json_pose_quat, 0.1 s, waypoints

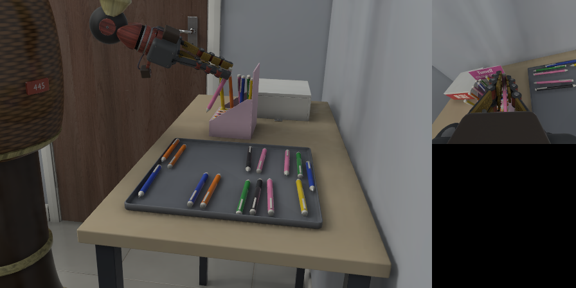R 526 259 178, 78 51 -37, 40 -85 -34, 9. Base. Camera 893 -656 347, -36 87 -34, 92 39 2
{"arm": {"position": [0.526, 0.259, 0.178], "rotation": [0.259, -0.824, -0.084, -0.497], "gripper": 0.009}, "base": [0.000, 0.000, 0.000]}

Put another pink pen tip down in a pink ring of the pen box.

{"arm": {"position": [0.500, 0.304, 0.182], "rotation": [0.302, -0.727, -0.198, -0.584], "gripper": 0.000}}
